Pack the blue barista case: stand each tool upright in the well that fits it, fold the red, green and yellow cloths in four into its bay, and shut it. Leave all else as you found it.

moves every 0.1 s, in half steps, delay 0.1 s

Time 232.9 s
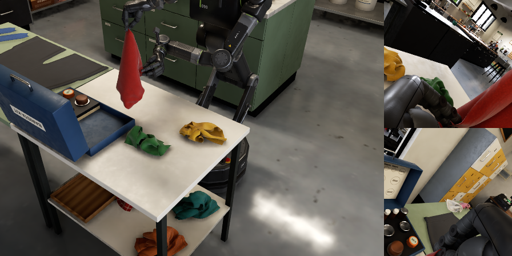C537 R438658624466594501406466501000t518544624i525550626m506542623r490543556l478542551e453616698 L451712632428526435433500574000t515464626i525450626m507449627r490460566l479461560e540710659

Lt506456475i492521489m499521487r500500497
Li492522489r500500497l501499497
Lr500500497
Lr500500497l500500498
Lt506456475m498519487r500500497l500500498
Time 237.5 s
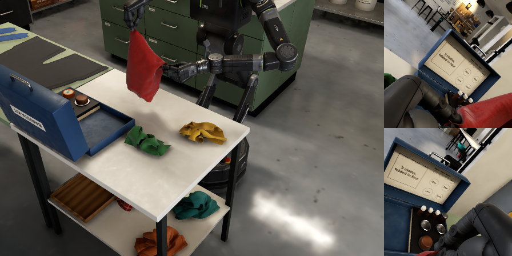C537 R441662634484598490416481449000t517544624i525549625m506543624r490543556l478542551e430615721 L476701622408514537538500593000t515461625i525450626m506451625r490457556l478458551e606686628

R502502509501492498500 L507496498500512500500e508498502
hold
hold
L499496502
Rt504539476
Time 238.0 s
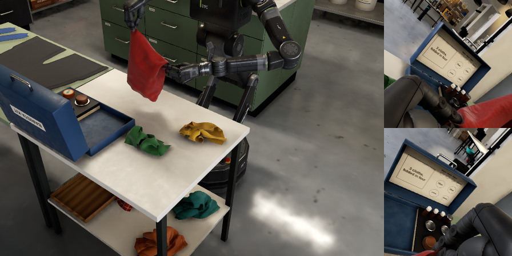C537 R441663635486598490419483444000t517544624i525549625m506543624r490543556l478542551e428615723 L478701621412514546547500588000t515461625i525450626m506451625r490457556l478458551e608685628

hold
hold
hold
hold
hold
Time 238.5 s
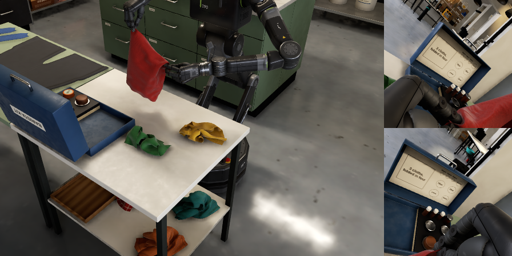C537 R441662635486598490419483444000t517544624i525549626m506543624r490543556l478542551e428615723 L478701621412514546547500588000t515461625i525450626m506451625r490457556l478458551e608685628

R500498506502496499500 L501494502495504496500
R499500510502490499500 L501488502493508490500
R497504516502482499500 L504482499487512482500
R498506520503478497500 L505478497481514478500
R498506522503476497500 L507478498480516475500
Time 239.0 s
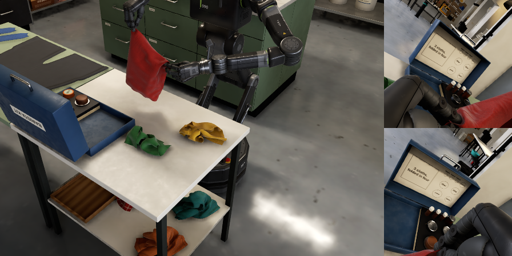C537 R441663636487599490422484439000t517545624i525549625m506543624r490543556l478542551e426615726 L478699621416522549551501586000t515461625i525450626m506451625r490457556l478458551e607676624

R498506522503476497500 L507478498481518474500
R498506520503476497500 L507476498481518474500
R498506520504476495500 L507476496480518475500
R500506521504474495500 L507476496480516475500
R500506521503476497500 L505476497481516474500e468400503
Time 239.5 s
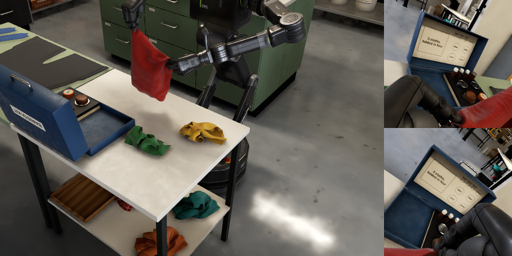C537 R441665641492599491437488424000t517544624i525549625m506543624r490543556l478542551e421619734 L481695620431548555564503577000t515461625i525450626m506451625r490457556l478458551e602647618

R499506518503478497500 L504476499479516473500
R499506516503480497500 L504480501476514474500
R500508515503484497500e492504521 L501480504476510476500
R499510512502488499500e494504515 L498482506473508478500
R499508512502490499500 L498482506473506478500e447410532
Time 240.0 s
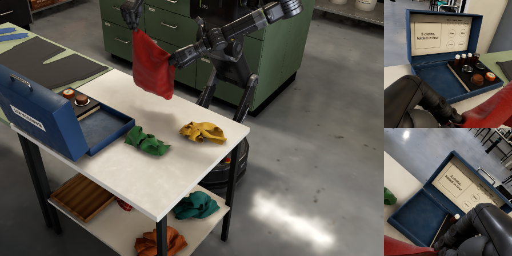C537 R441668645497600493452493413000t517544624i525549625m506543624r490543556l478542551e417622741 L483691619451571551573501568000t515461625i525450626m506451625r490457556l478458551e593623621

R499508512502490499500 L498482506473506478500e455428533
R499510512502490499500 L500484508473506478500e465448527
R499510510502490499500 L500484506473506478500e469456527
R499508510504490499500 L498484506473506478500e467458526
R499510510504490499500 L498486506473508478500e470464525
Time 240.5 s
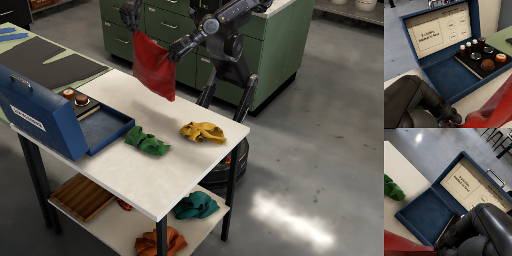C537 R440670648498600495460495409000t517545624i525549625m506543624r490543556l478542551e415624744 L483688619469589534577502564000t515461625i525450626m506452625r490457556l478458551e583606628

R499508510502488499500 L498484508471508479500e473472521
R500510513502488499500 L500486506471506477500e477480516
R500508513502490499500 L500486508473506478500e478484512
R501508511502490499500 L500484508473506480500e478488512
R500508508502492499500 L500488506478506483500e481492509
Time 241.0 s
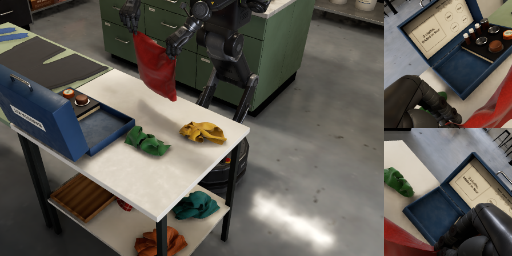C537 R440673650500600498468498405000t517545624i525549625m506543624r490543556l478542551e414626747 L483685620490599512581501559000t515461625i525450626m506452625r490457556l478458551e576599633

R500506506502494499500 L501492504483504487500e484496506
R501500504502496501500 L501494502492502493500
L502498501497502497500
hold
hold
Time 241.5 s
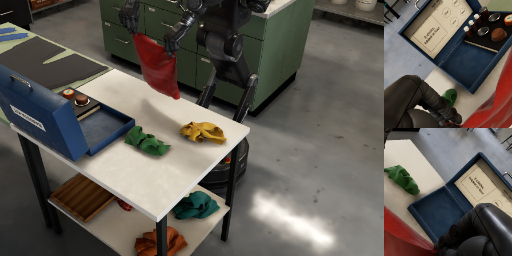C537 R439675652500600500473500404000t517545624i525549626m506543624r490543556l478542551e413627748 L483684620500600500583500556000t515461625i525450626m506452625r490457556l478458551e573597635

hold
hold
hold
R504498501
hold
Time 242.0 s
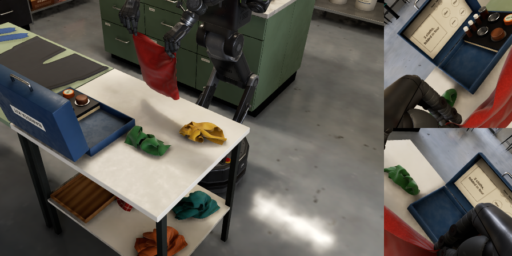C537 R439675652500600500473500404000t518545624i526550626m506543624r490543556l478542551e413627748 L483684620500600500583500556000t515461625i525450626m506452625r490457556l478458551e573597635

hold
hold
hold
hold
hold
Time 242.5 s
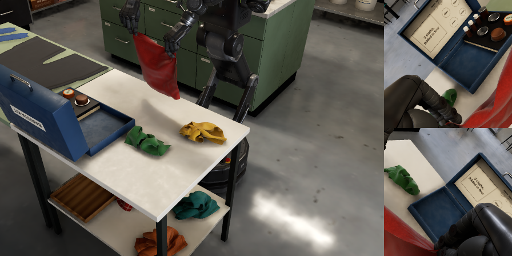C537 R440675652500600500473500404000t518545624i526550626m506543624r490543556l478542551e413627748 L483684620500600500583500556000t515461625i525450626m506452625r490457556l478458551e573597635

hold
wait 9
R504498501
L503498503
R510504509 L509504511e506508493
R515510521 L517510521e515516486
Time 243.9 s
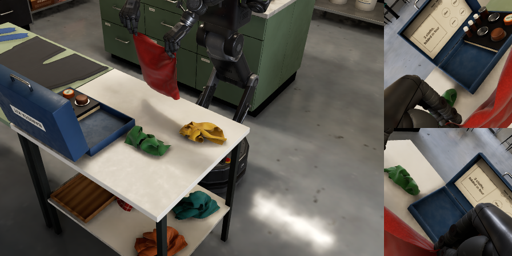C537 R440675652500600500473500404000t518545624i526550626m506543624r490543556l478542551e413627748 L483684620500600500583500556000t515461625i525450626m506452625r490457556l478458551e573597635

R524520538 L527520537e524528476
R533526551 L534526549e528538469
R538532557 L538532555e529548465
R538532557 L540534555e529554465
R536534556 L540534555e524556467
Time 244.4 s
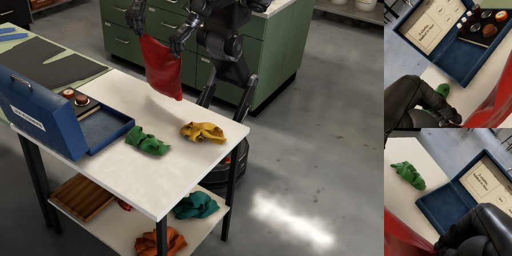C537 R446681661500600500473500404000t518545624i526550626m506543624r490543556l478542551e412629754 L489689630500600499583500556000t515461625i525450626m506452625r490457556l478458551e579605629

R536534556 L538534555e517552471
R524538538 L524536538
R510546517502500499500 L510542517501500498500
R492554493505500497500 L495550494503500497500
R480558475 L485552479503500497500
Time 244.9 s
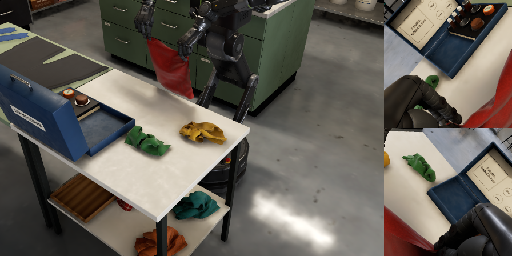C537 R452691672500600500473500404000t518545624i526550626m506543624r490543556l478542551e411634758 L496699640500600500583500556000t515461625i525450626m506452625r490457556l478458551e581617622

R474560467504500499500 L479554473503500497500
R475558466504498499500e500518471 L477554472503500497500
R474558467 L479554473501500496500e477552485
R473558469502500501500 L479552473501500496500
R475560470504500499500 L481554474
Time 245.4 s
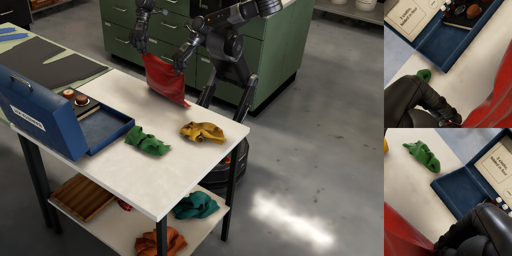C537 R446706664502600504473505404000t518545624i526550626m506543624r490543556l478542551e410640752 L491713634504600502583496556000t515461625i525450626m506452625r490457556l478458551e575627619

R476558468 L479552473502500499500
R476560468502500499500 L479554473502500499500
R475558470502500499500 L479552473501500496500
R472556467504500499500 L477550472501500496500e476544497
R469550462504500499500 L474546467503500497500e476546497
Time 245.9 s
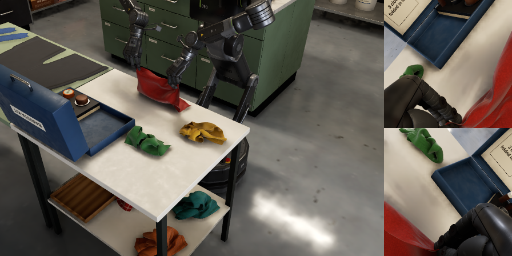C537 R439722656503600508474508404000t518546624i526550626m506543624r490543556l478542551e411648744 L485728627507600504583492556000t515461625i525450626m506452625r490457556l478458551e568637617

R467544455504500499500e514516452 L471540463503500497500
R464538450506500500500 L469534458504500495500
R463536450507500498500 L466530459504500495500
R462538451507500498500 L466532459504500495500
R464538452507500498500 L466530459504500495500
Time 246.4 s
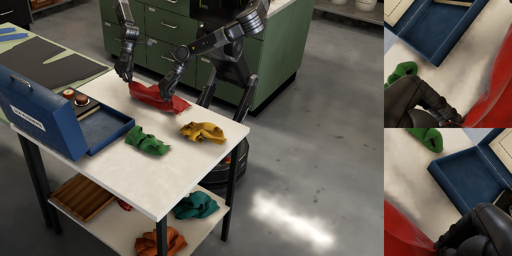C537 R430734645504599514474514405000t518546624i526551626m506543624r490543556l478542551e415653732 L478739617511599508582486555000t515461625i525450626m506452625r490457556l478458551e560646618

R464536450506500500500 L469530458504500493500
R464536450506500500500 L469532458504500493500
R463536450506500500500 L467530457504500495500
R463534450507502498500 L467526457504500495500
R464530450507502498500 L469520456502500494500
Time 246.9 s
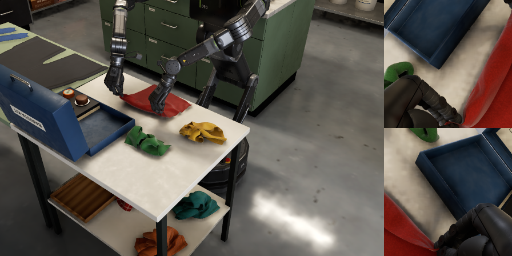C537 R421745632506598520474521406000t518546624i526551626m506543624r490543556l478542551e423662718 L469747606517598512581479555000t515461625i525450626m506452625r490457556l478458551e549656622

R469526458506500500500 L474514461502500494500
R476520468 L479510471501500496500
R486512483502500501500 L489506482
R493504494
Rm499495496 L501500498
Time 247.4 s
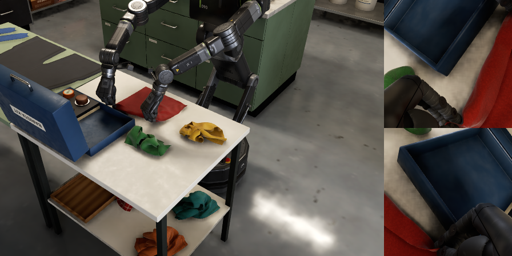C537 R414751622508597525474526407000t518546624i526551626m504534618r490543556l478542551e440673702 L463751597521597515580474554000t515461625i525450626m506452625r490457556l478458551e539666628

Rm500499499
hold
hold
R500496506499500502500 L500498500t505458476i491522489m498518488
R502496507498500501500 L501498498t503472486i495512494m499508493r500501502l500501501
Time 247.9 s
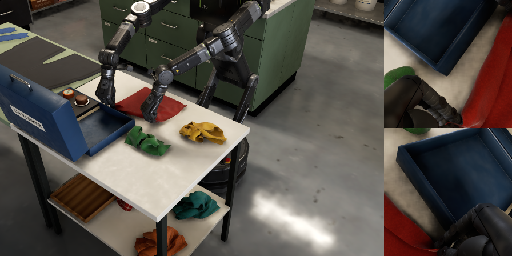C537 R414751621508597525474526407000t517546624i526551626m504531616r490543556l478542551e443674701 L463752597521597514580474554000t515461625i525450626m506452625r490457556l478458551e539666629

R502494509495500503500 L499496498t501497497i499495499m500491499r500502506l501501503
R504492509493502502500t502531482i492480490m500501501 L499496498t500514500i499483500m501481501r501503506l501502507
R505490510491502502500t501524489i493483493m501504504r500501498l500500499 L499496498t499518500i499482500m501480501r500501507l500501504
R508492509491500502500t500517492i495487494m501507505r500501499e474484524 L499498496t499517501i499485500
R508492509491500504500i494487495 L499498496t500506500i499495499m500496500l500500502
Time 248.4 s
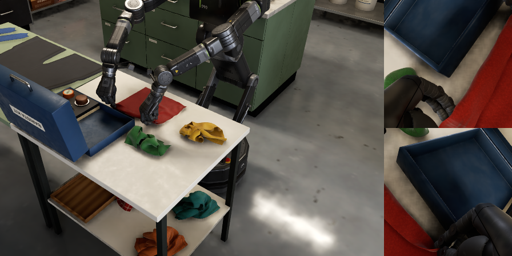C537 R414751622506598519474520406000t518546624i527551626m505534618r490543555l478542550e434671707 L462751595521597514580475554026t515473624i524433626m506432625r490460564l478460557e538667629

R508492509493500502500m500503502 L499498496r500500501
R508494507494500500500t501516493l501500501 Li500501500r500500501
R505496506496500501500i496485494 L501496498l501500501
hold
R503496503
